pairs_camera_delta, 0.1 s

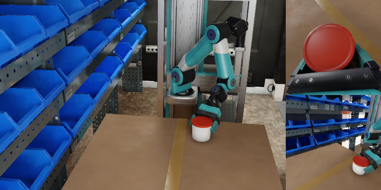R 272 146 1585, -48 80 -36, -81 -23 54, 94. Camera 1454, -1 -91 -41

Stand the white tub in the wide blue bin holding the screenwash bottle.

position x=+0 y=+0 z=+0
